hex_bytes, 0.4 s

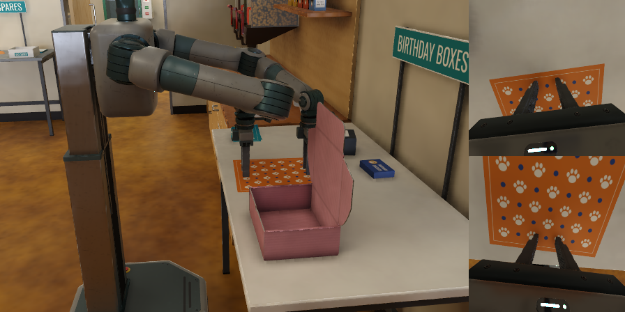R 31 657 1556, 0 100 0, 6 0 -100, 44. L 262 657 1571, 0 100 0, 6 0 -100, 45. Base. Camera 1474, -1 36 93, 100 1 0

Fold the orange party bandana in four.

7FD7FF825800800800A7C7FE7FD8208037F87FFAC5800800800
